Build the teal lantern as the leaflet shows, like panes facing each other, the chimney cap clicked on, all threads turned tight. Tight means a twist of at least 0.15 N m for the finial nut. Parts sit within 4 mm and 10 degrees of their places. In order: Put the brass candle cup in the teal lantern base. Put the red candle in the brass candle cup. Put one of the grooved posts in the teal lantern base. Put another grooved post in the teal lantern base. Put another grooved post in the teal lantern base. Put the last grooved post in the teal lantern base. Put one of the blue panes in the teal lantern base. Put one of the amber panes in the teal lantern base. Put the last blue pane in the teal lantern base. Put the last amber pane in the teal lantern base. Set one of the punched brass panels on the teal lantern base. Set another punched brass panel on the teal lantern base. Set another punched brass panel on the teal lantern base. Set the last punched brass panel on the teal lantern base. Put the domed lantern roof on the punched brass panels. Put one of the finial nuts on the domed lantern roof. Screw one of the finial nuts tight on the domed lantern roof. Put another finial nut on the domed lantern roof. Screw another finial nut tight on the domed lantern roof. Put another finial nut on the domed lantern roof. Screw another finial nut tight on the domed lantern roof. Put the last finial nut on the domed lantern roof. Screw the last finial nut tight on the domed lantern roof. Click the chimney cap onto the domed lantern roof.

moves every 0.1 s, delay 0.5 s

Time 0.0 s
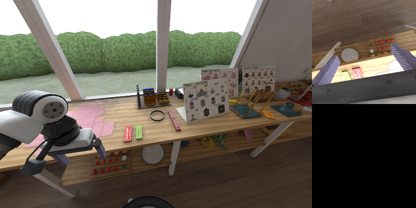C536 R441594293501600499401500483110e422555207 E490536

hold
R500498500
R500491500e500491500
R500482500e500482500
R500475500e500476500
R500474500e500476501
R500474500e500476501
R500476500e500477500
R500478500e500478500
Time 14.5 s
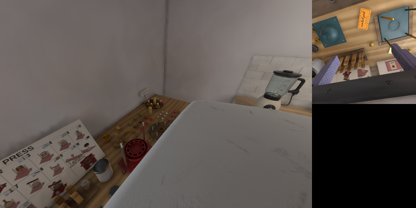C532 R413596227501600500445500417110e462557154 E444532

E605515
E570510
hold
hold
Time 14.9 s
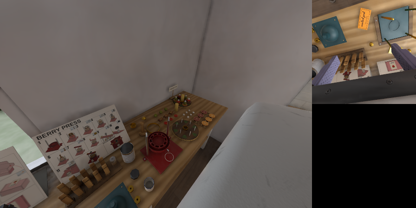C535 R420594262501600500416500445110e436555177 E467535

hold
hold
hold
hold
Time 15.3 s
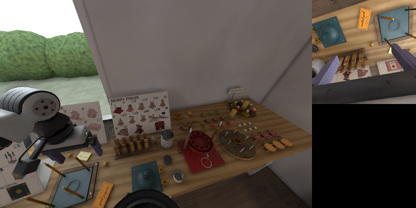C538 R441593292501600499402500483110e422554207 E490538

R509500508500501500466
R519501517501501500500
R530501527501502500500
R537501534501503500500e494482544
R541501538502503500500e495482552
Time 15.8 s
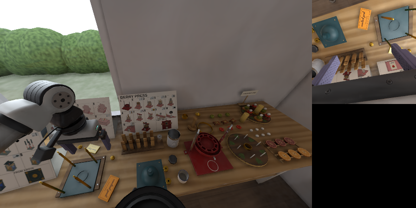C539 R444593296501600499401500488110e421554211 E493539

R542501538502503499500e493496559
R543501538502503499500e496499562
R543502539502503499500e499503565
R543501539502503500500e504504566
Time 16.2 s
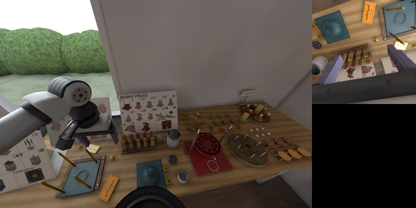C539 R453593304500600500401500490087e419551220 E493539

R542501539502503500500
R542501539503503500500
R542501538503503499500e518506559
R543501538502503499500e520510559
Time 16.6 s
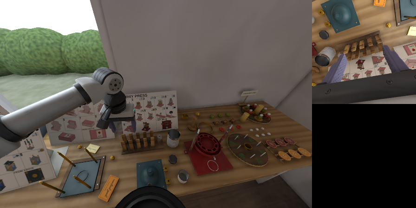C539 R473594322501600502400501495076e417546251 E493539

R542501539502503499500
R542501539502503500500
R542501538502503500500
R542501538502503500500
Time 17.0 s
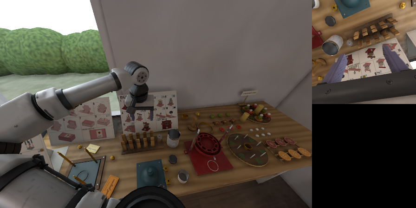C539 R490594338500600505400500499076e423547276 E493539

R542501539503503500500
R542500539503503500500
R542500539503503500500
R541500539502503500500
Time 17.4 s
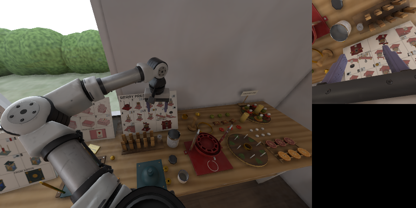C539 R508595354501600506400501504076e435547298 E493539

R541501539502503499500
R541501539502504499500
R541501539503503500500
R541501539503503500500
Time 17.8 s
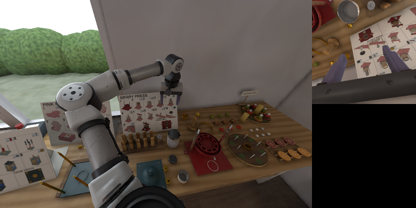C539 R525596370501600509400500508076e452547314 E493539

R541502539503503500500
R540505539502503500500
R539511537502503500500
R532526531503503500500
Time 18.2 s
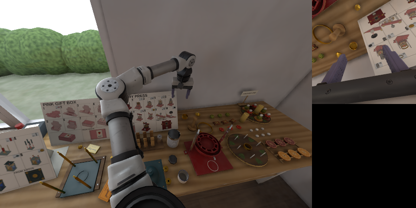C539 R541596384502599510401501512076e466549323 E493539

R522540524503503500500
R511550515
R504554508
R500557504
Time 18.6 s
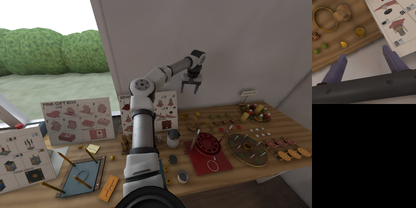C539 R560599402502599512401500517076e496554331 E493539

R499556502
R499555501
R499551501
R499541501
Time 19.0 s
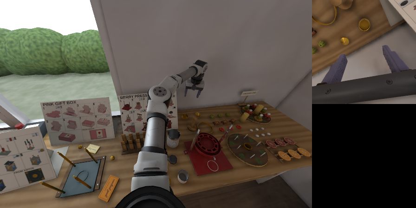C539 R567615408502599514402500520076e505562333 E493539

R499528500
R500514500
hold
hold
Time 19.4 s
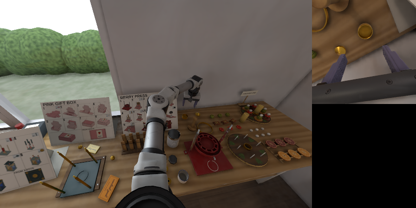C539 R567638409503599514402500520076e503573335 E493539

hold
R498510501500500500488
R496521501
R495529502
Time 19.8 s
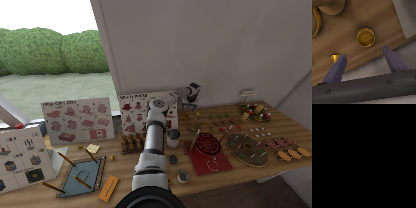C539 R567649409503599515402500520076e504580335 E493539

R496529502
R498525501501501500500
R499521501
R499518500
R499516500
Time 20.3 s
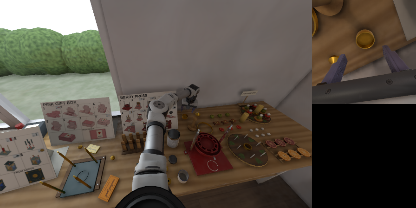C539 R566654409503599514402500520071e503584335 E493539

R500510500
hold
hold
R500500500500500500460
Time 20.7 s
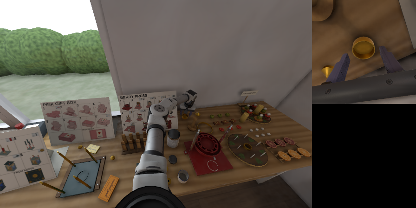C539 R565664410503599515402500520064e504589335 E493539

R500500500500500500460
R500500500500500500460
hold
R500500500500500500460
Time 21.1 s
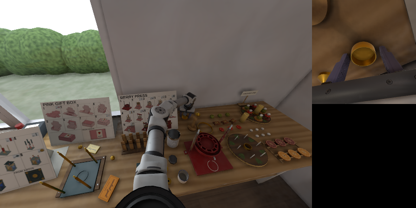C539 R565668410503599515402500520064e505590335 E493539

R500500500500500500490
R500500500500500500490
R500500500500500500490
hold
hold
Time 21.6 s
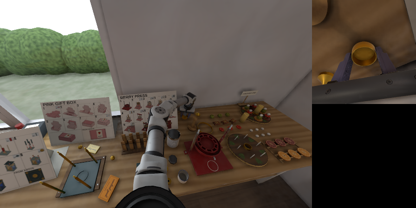C539 R565668410503599515402500520049e505590335 E493539

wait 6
R500488500
R500474500
R500457500
R500448499
R500443499
R500442499
R500442499
R500441500
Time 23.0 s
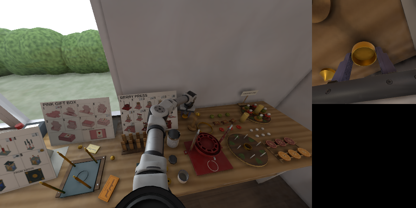C539 R565663410503599515402500520049e504587335 E493539

R500442499
R499443498499499500500
R490449492500496500500
R479458485500493500500
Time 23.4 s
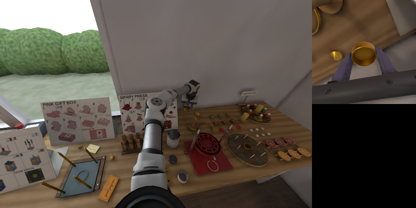C539 R565637410503599515402500520049e501572335 E493539

R465474477500488500500
R456489471499485499500
R452498469499483499500
R452500468499482500500
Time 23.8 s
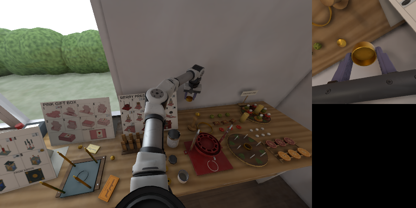C539 R564613409503599515402500519049e501561333 E493539

R452501467499483500500
R452502467499483500500
R451502467499484500500e451501476
R450502466499485500500e452505474
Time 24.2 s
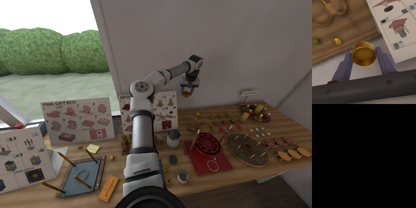C539 R552604401501599516400500505049e486555330 E493539

R450502467499485500500
R450501467499484500500
R451502466499483500500
R450502466500483500500
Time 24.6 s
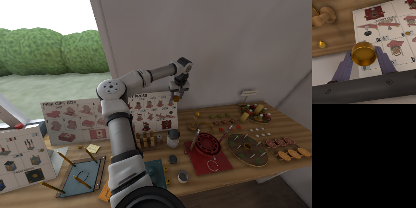C539 R530603385497599516403500477049e459550319 E493539

R450502466500483500500
R450501466499483500500
R451502466499483500500
R451502466499483500500
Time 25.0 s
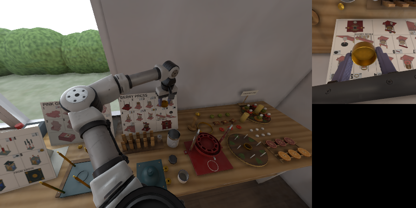C539 R509603371493599514410500456049e441549305 E493539

R450502466499483500500
R450501466500483499500
R451501466500483500500
R451501466499484500500
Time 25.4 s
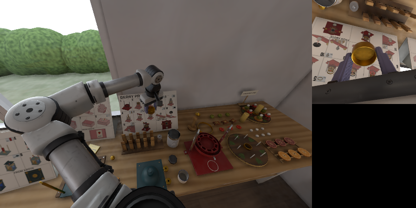C539 R491604359490599513421500438049e430548292 E493539

R451500467499484500500
R451501467500483500500
R451501466500483500500
R451501466500484500500
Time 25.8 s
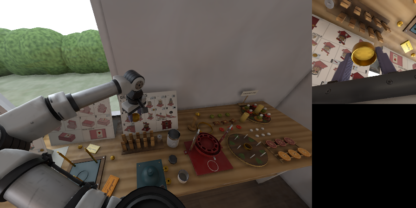C539 R471604345488599510438501421049e420549270 E493539

R452500466499484500500
R452500466499483501500
R451500466500483501500
R451501466500484500500
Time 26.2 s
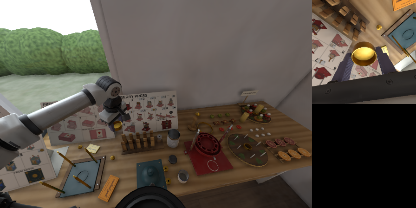C539 R448605329486599506462501408049e415551242 E493539

R451502466500484500500
R453505467500483501500
R459516471500485501500e509502477
R467530477499489500500e506504482
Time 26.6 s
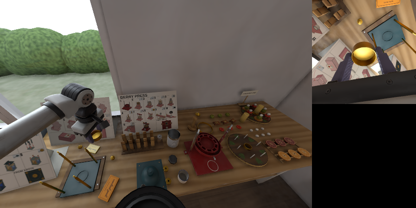C539 R428605314485599503485500401049e417554223 E493539

R480544486499494500500
R491553494
R498556499
R500553501
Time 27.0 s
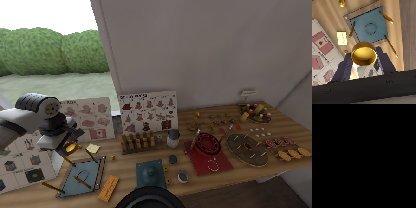C539 R409607300485599499509501400049e421556210 E493539

R501543501
R500530500
R500515500
hold
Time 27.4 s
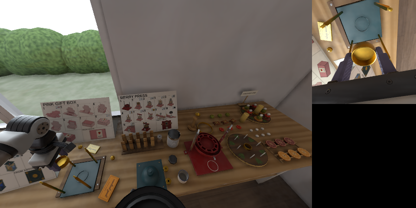C539 R401626295485599497516500401049e420564208 E493539

hold
hold
R502509500
R503519500
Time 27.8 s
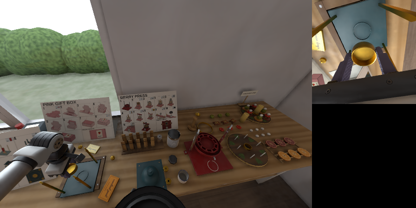C539 R402641295485599497516500401049e419570208 E493539

R503527501500500499500
R503529501
R503526500
R503521500
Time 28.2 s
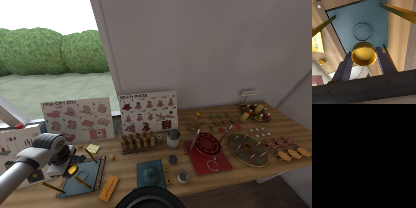C539 R402643296485599498516500401049e418571208 E493539

R502512500
hold
R500500500500500499500
R500499500
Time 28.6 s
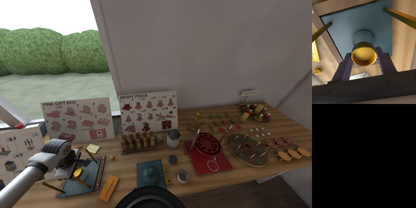C539 R403655296486599498516500401049e417577209 E493539

hold
R499501500
R499507500
R499512500e499510501
